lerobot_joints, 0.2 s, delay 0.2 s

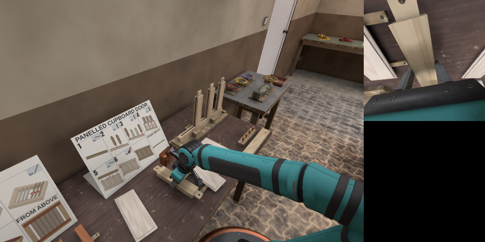R joints 6 -24 138 4 50 -11, 444 -31 49, 29 2 -96, -5 100 0, 50. Base. Camera 97 402 774, 50 -65 -58, -78 -62 3
{"j1.pos": 6.2, "j2.pos": -24.2, "j3.pos": 137.8, "j4.pos": 3.6, "j5.pos": 49.5, "j6.pos": -11.2, "grip.pos": 45, "forward.pos": 0.0, "left.pos": 0.0, "turn_left.pos": 0.0}

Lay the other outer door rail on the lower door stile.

{"j1.pos": 20.3, "j2.pos": -27.0, "j3.pos": 137.4, "j4.pos": 26.3, "j5.pos": 33.6, "j6.pos": -39.9, "grip.pos": 34, "forward.pos": 0.0, "left.pos": 0.0, "turn_left.pos": 0.0}
